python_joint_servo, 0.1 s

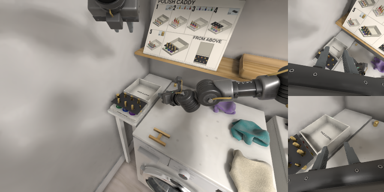R joints 95 37 -114 113 -21 -49 -59, 652 -144 115, 82 29 -49, 33 -94 0, 42. L joints 148 8 -105 100 -71 4 -2, 565 37 469, 78 -8 -63, -11 -99 -1, 35. Torso joints 704. Base. Head -3 41. Camera 134 -5 558, 75 -4 -66, -5 -100 0
right.servo_j([1.659, 0.640, -1.990, 1.979, -0.365, -0.856, -1.023])
right.gripper.move(0.042)
left.servo_j([2.581, 0.146, -1.826, 1.747, -1.238, 0.072, -0.042])
left.gripper.move(0.035)
torso.move(0.704)
base.move(0.000, 0.000, 0.000)
head.move(-0.052, 0.720)

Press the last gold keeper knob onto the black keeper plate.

right.servo_j([1.634, 0.713, -2.017, 1.994, -0.274, -0.906, -1.087])
left.servo_j([2.582, 0.147, -1.826, 1.744, -1.238, 0.075, -0.044])
torso.move(0.703)
head.move(-0.051, 0.719)
